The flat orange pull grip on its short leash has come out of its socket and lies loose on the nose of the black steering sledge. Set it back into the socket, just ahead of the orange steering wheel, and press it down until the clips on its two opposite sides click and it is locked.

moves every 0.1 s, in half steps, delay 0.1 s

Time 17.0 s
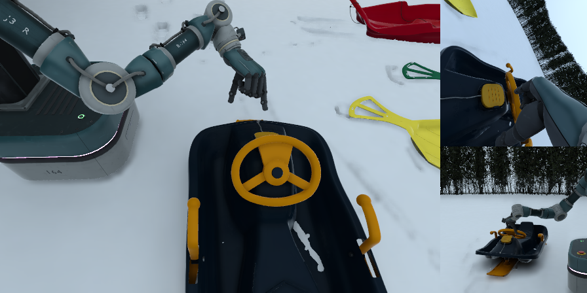C551 R521592369500591459582476448065t515491624i516598626m506544574r490540566l478539560e443564342

R500498502
R500498502
hold
hold
hold
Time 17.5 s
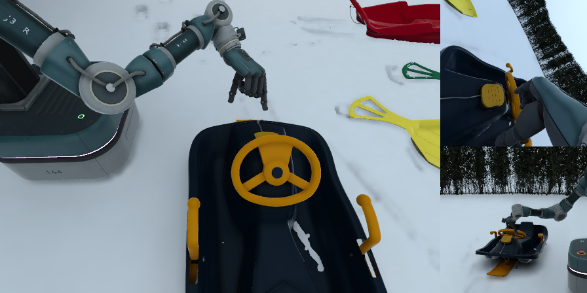C551 R522592369500591458582476448065t515491624i516598626m506544574r490540566l478539560e444564342

hold
hold
hold
hold
hold
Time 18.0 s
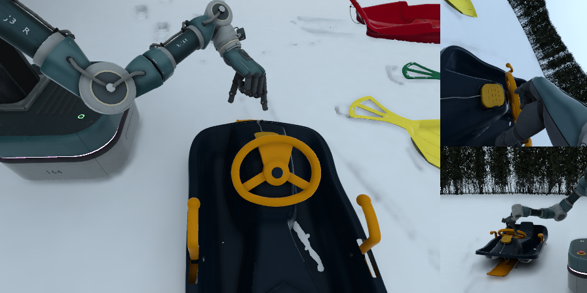C551 R522592369500591458582476448065t515491624i516598626m506544574r490540566l478539560e444564342

done
